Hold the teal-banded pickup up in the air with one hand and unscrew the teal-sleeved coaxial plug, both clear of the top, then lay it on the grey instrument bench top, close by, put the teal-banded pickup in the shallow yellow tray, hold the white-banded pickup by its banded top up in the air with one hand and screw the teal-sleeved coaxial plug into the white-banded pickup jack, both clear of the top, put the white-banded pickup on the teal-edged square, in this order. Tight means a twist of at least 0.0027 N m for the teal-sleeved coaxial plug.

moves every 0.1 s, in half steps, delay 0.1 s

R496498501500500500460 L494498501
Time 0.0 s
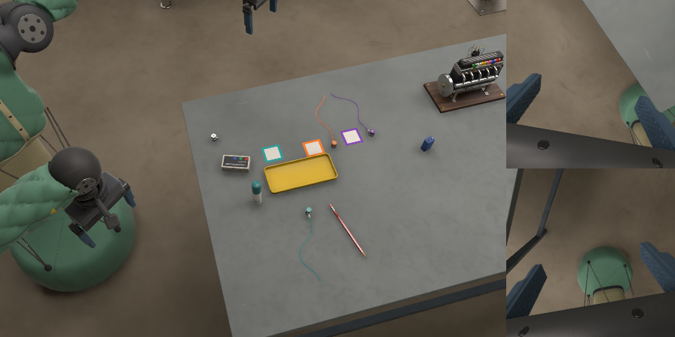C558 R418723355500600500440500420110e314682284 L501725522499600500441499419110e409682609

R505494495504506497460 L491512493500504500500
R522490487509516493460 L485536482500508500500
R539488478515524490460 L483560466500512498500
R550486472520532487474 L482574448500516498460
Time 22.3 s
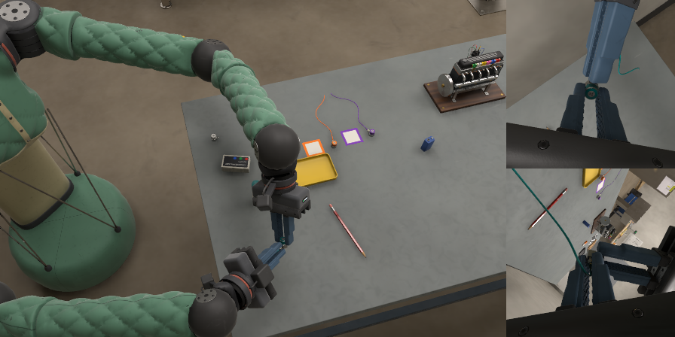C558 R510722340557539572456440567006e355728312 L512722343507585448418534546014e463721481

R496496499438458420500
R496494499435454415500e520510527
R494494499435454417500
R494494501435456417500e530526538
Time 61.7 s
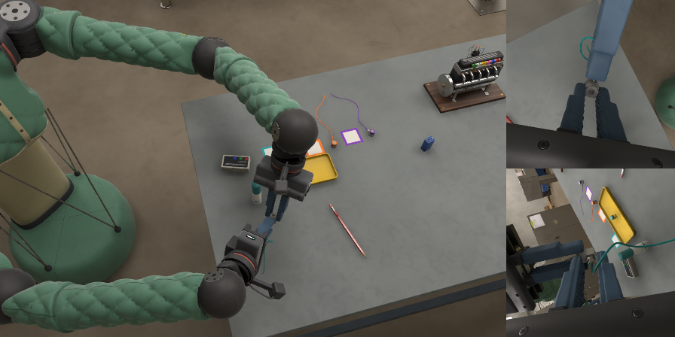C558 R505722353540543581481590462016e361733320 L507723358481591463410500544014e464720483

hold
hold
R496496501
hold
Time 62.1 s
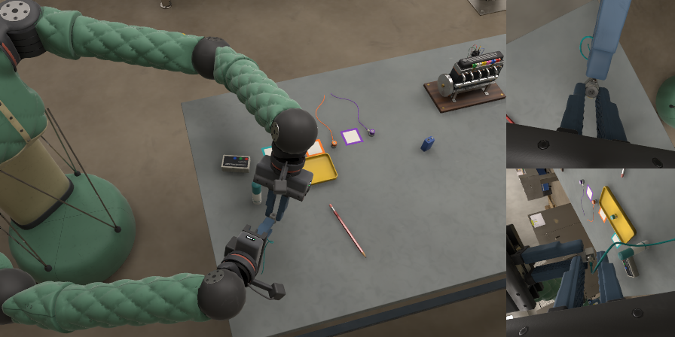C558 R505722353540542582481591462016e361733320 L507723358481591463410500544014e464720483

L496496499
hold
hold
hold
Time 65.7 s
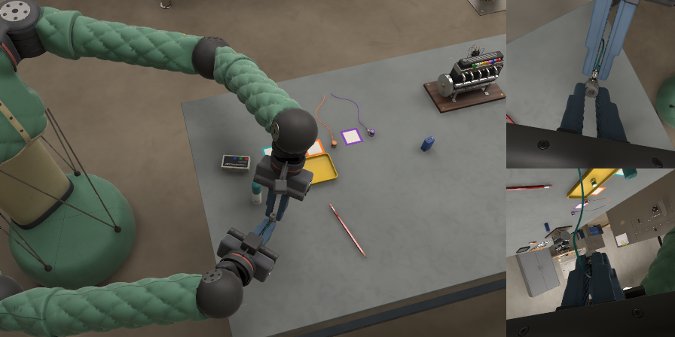C558 R505722354542541581418479553006e357729315 L507722358482591463410500544014e464720483

R498496500528526552508
hold
hold
R496496501495498491500
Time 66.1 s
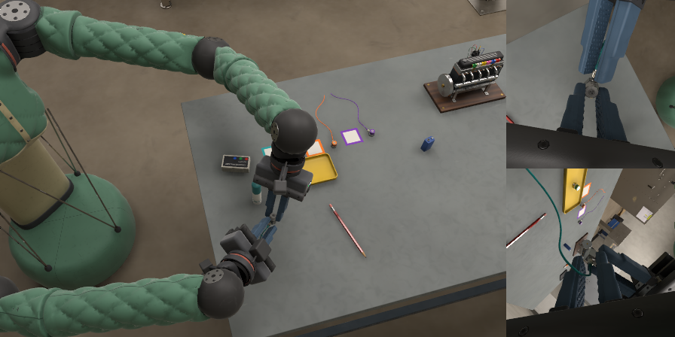C558 R505722354542540581445440558014e357726314 L507723358482591463410500544014e464720483

R496496501479480457500
R496496499463464425500
R496498501454456410500e522516529
R496498501450454406500
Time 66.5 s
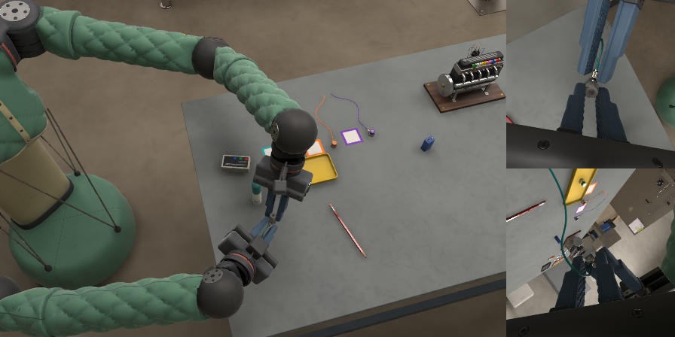C558 R505722354542540581424466556014e357728315 L507723358481591463410500544014e464721483

R496496501452454408500
R496494501452454408500e523512531
R496496501451454404500
R496496499451454404500e520508525
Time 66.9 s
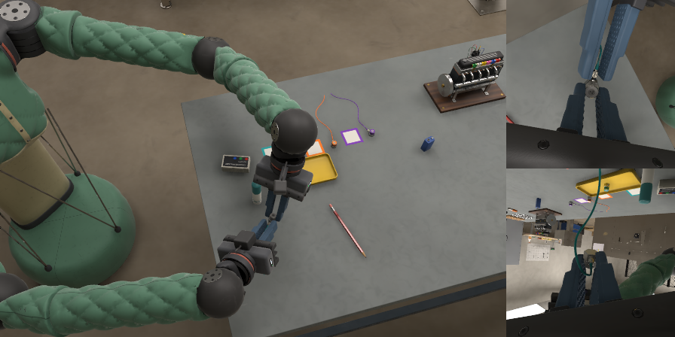C558 R505722354542540581412541525014e359732317 L507723358481591463410500544014e464720483

R496498501452454406500
R496494501452456408500
R496496503452454408500
R496496501452454406500e536532553
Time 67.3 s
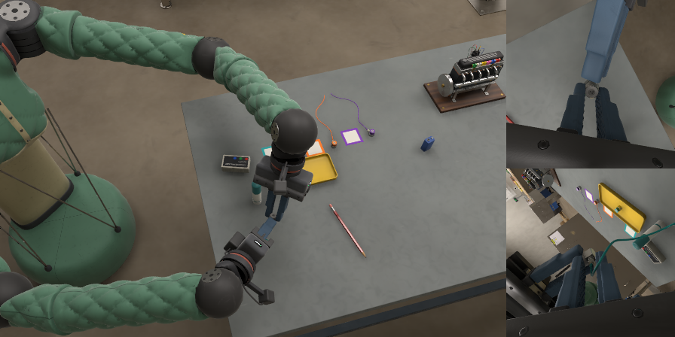C558 R505722354543540581460589477014e359735319 L507723358481591463410500544014e464720483

R496498499452454408500
R496500501454456410500
R496494499454456410500
R496496501454456410500
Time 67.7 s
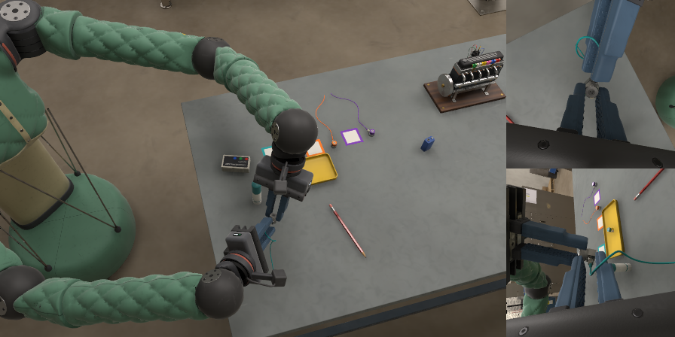C558 R505722354542540581533577445014e362741325 L507723358481591463410500544014e464720483

R496496501453458412500
R496496501453458412500
R496496501457460417493e516488514
R498498500471472444500
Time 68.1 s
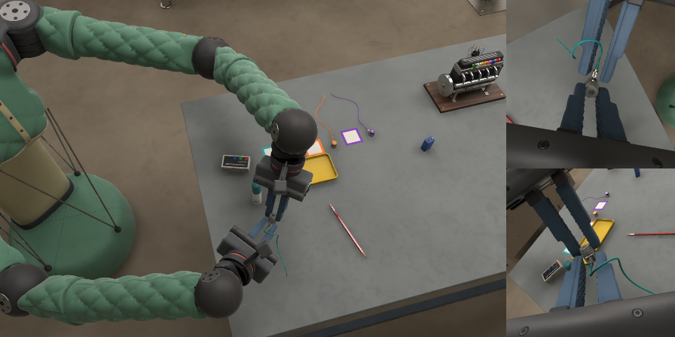C558 R505722354543540581583517448014e363743327 L507723358481591463410500544014e464720483

R498496498488488475500
R496496499
R496496499503502504500
R496496501517518534500
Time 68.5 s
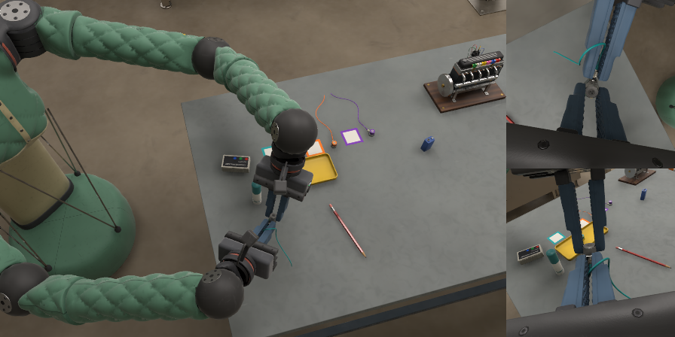C558 R505722354542540581590489459006e363743327 L507723358481591463410500544014e464720483

R496496501534534568500
R496496501543542585500
R496496501545542588500e509480507
R496496501548544590500
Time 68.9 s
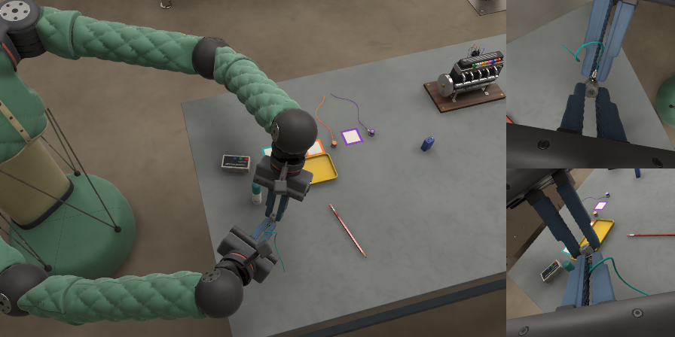C558 R505722354543540581570541442006e363742326 L507723358481591463410500544014e464720483

R496496499547544588500
R496496501545544588500
R496496501546544590500
R496494501548544592500e511478506
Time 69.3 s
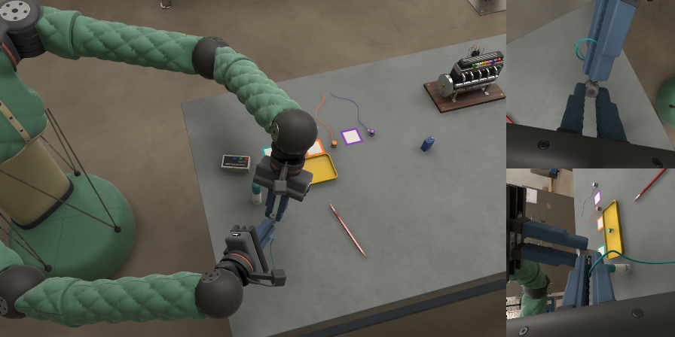C558 R505722354543540581516585449006e362742325 L507723358481591463410500544014e464720483

R496496501548546592500
R496496501548546592500
R496496501548546592500
R496494501550546594500e513480506
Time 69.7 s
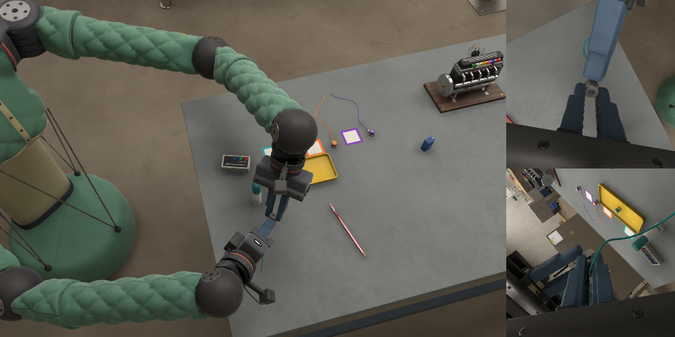C558 R505722354543540581445583488006e361740324 L507723358481591463410500544014e464720483

R496494501548546592500
R496496501548546592500
R496496501550546594500e513482508
R496496501550546594500
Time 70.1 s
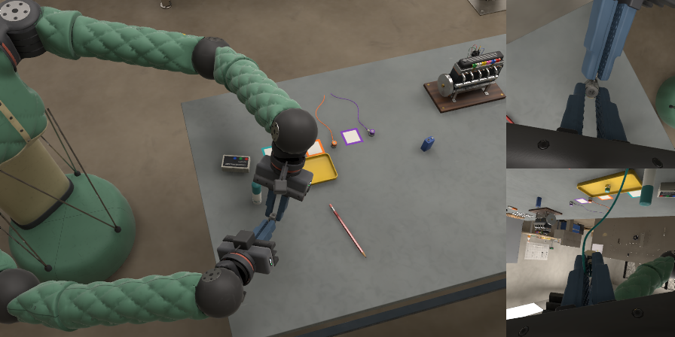C558 R505722354543540581410516539006e360738321 L507722358481591463410500544014e464720483

R498494500548546594500
R498494500546544590500e506468501
R496494501534532566500e505462495
R496496499514514528500
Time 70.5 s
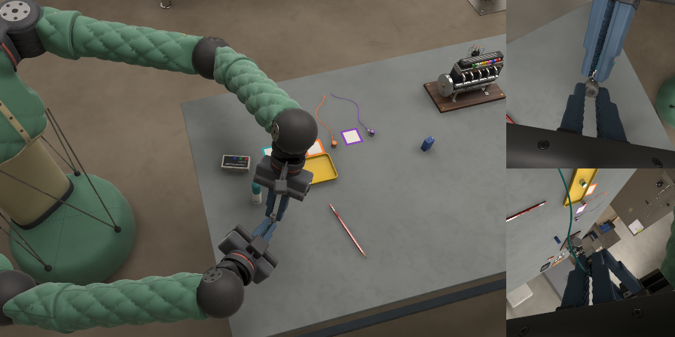C558 R505722354542540581440445558006e359733318 L507722358482591462410500544014e464721483

R496496501503504506500
hold
hold
hold
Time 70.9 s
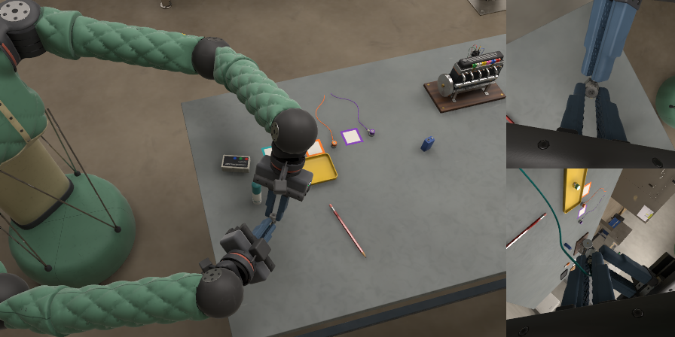C558 R505722354542540581446440558006e358732317 L507722358481591463410500544014e464721483

hold
hold
R496496501500500500510
R496496501500500500508
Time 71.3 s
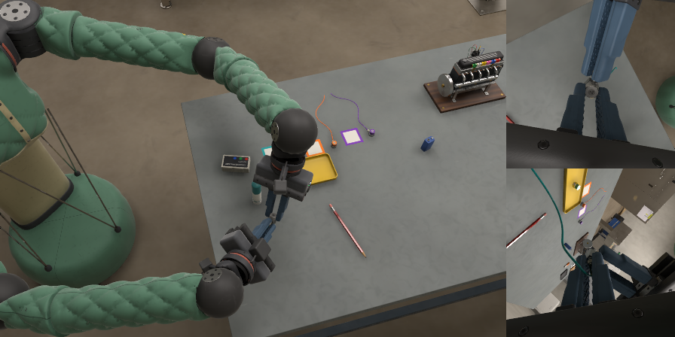C558 R505722354542540581446440558006e358732317 L507723358481591463410500544014e464721483

hold
hold
R498496498491492481500
R496496499472474446500
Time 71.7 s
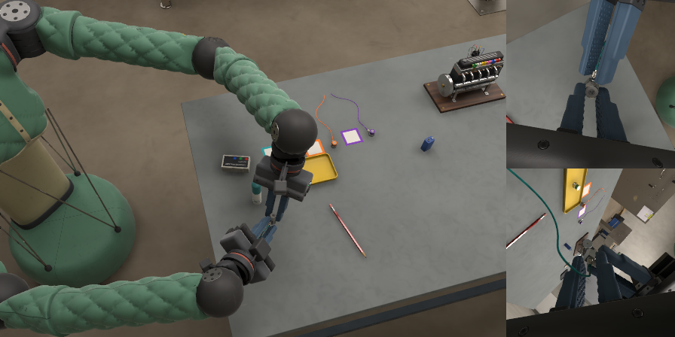C558 R505722354542540581446440558014e359732317 L507723358481591463410500544014e464721483

R496496501458460419500
R496496501452454408500e520504527
R498496500452454406500
R496496499452454406500e531528548
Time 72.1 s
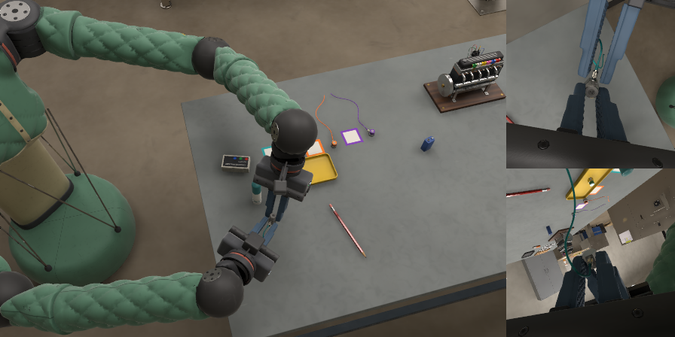C558 R505722354542541581411502546014e360735320 L507723358481591463410500544014e464720483

R496498499454454408500e535536558
R496500503452454408500
R496496501452456410500
R496494501454456410500
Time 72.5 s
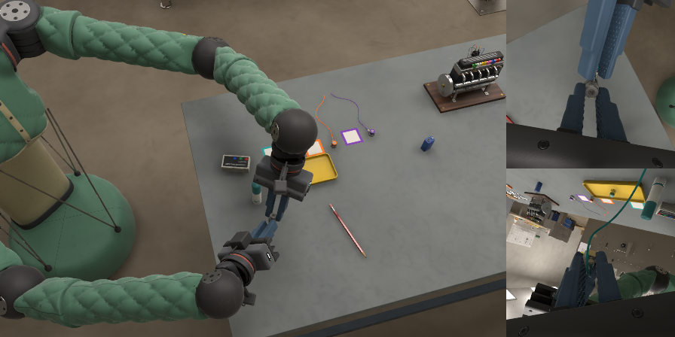C558 R505722354542540581422562510014e362741325 L507723358481591463410500544014e464721483

R496496499454456410500
R496496499454456410500
R496496499454456410500e514488514
R496496501452456410500
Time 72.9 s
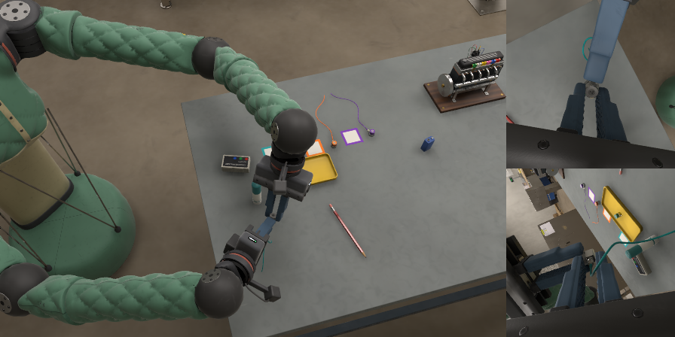C558 R505722354542540581488591461014e363743327 L507723358481591463410500544014e464720483

R496494499452458410500
R496496501455456412500
R498496500455456412500
R498496500455458412500
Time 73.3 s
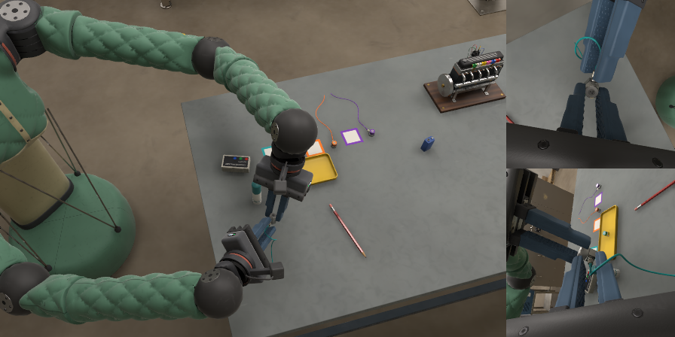C558 R505722354542540581550565442014e363744328 L507723358481591463410500544014e464720483

R496496501455458412500e512490512
R494496501455458414493
R496494499469472444500
R496496501489488477500
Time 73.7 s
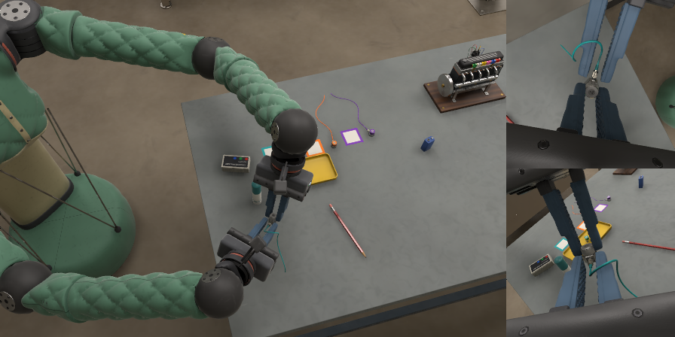C558 R505722354543540581590493456010e364744329 L507723358481591463410500544014e464720483

hold
R496496501503502504500
R496496499517516532497
R496496499534534566500
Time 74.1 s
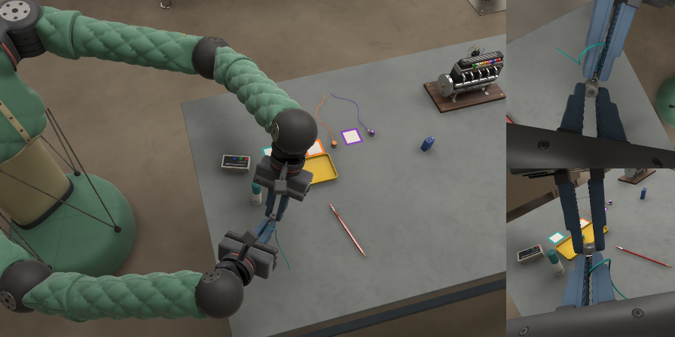C558 R505722354542540581590493457006e364744329 L507723358481591463410500544014e464720483

R496496499545542584500e509484505
R496496501545542588507
R496496501545542588500
R496494501546544590500
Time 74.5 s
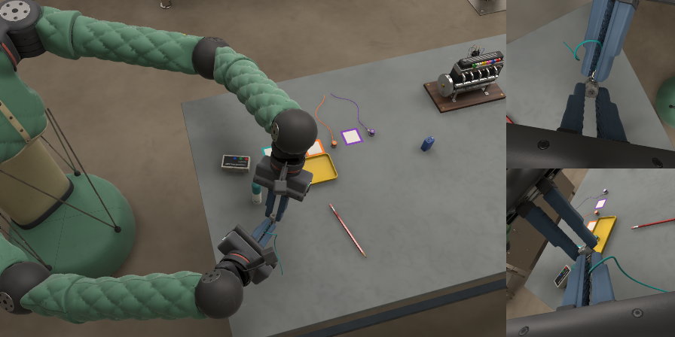C558 R505722354542540581558557442005e364744328 L507723358481591463410500544014e464720483

R496496501548544590500e507484505
R496496501547544588500
R496496499548544590500
R496496499545544588500
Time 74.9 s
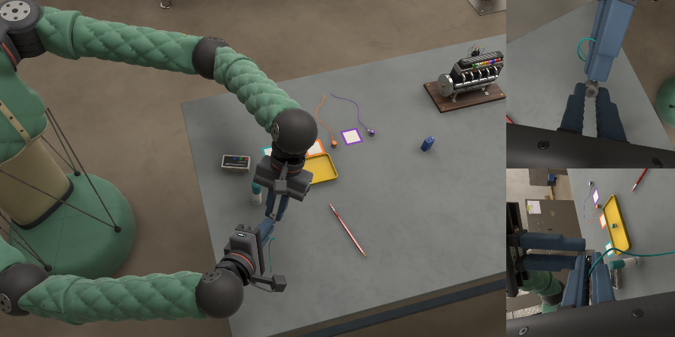C558 R505722354542540581489591461006e363743327 L507723358481591463410500544014e464720483

R496496501545544588500
R496496501545544588500e511482506
R496496501545544588500
R496496499547544588500
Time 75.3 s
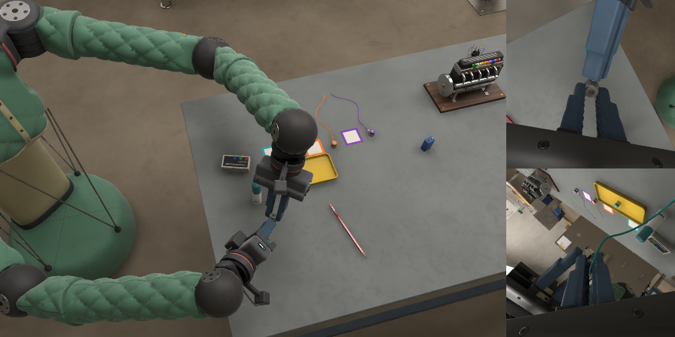C558 R505722354542541581428569503006e362742325 L507723358481591463410500544014e464720483

R496496501548546592500
R498496500548546594500e511478506
R498494500548546594500
R496494501548546592500
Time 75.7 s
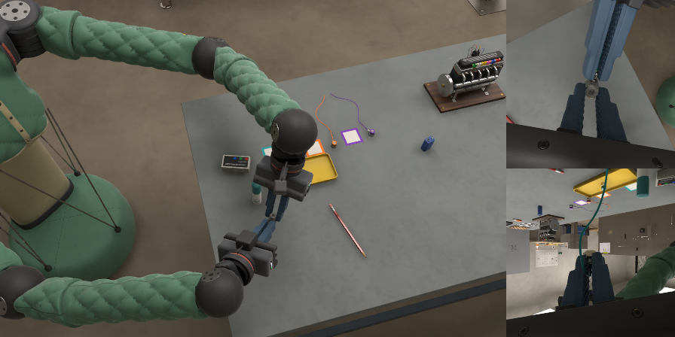C558 R505722354542541581410512541006e362741324 L507723358481591463410500544014e464720483

R496494501548546592500e501464490
R496496501539538575510e495448477
R495496497520520539508
R496496499
